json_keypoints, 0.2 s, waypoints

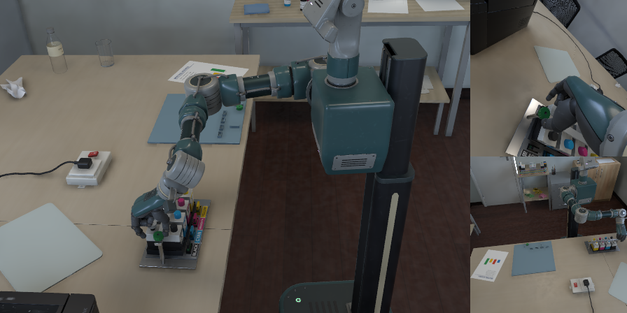R 541 171 862, 0 -1 -100, 99 -13 0, 26, tips 6 15 124, 15 68 125, 6 44 74, -10 40 66, -21 39 60. Base. Camera 310 1152 1768, 1 -82 -57, -100 2 -5
{"arm": {"points": [541.1, 171.9, 981.8, 518.0, 173.8, 861.8, 563.7, 168.0, 861.8], "thumb": [5.9, 14.9, 124.0], "index": [15.4, 68.5, 125.0], "middle": [6.1, 43.5, 74.1], "ring": [-9.9, 40.4, 65.5], "little": [-21.5, 38.7, 59.6]}, "base": [0.0, 0.0, 0.000]}

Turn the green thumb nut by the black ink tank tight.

{"arm": {"points": [537.8, 188.8, 981.2, 521.0, 190.5, 861.2, 555.5, 185.9, 861.3], "thumb": [18.0, 26.9, 124.1], "index": [15.2, 68.9, 125.1], "middle": [5.8, 42.8, 73.7], "ring": [-9.9, 40.3, 65.4], "little": [-21.0, 39.2, 59.3]}, "base": [0.0, 0.2, 0.002]}
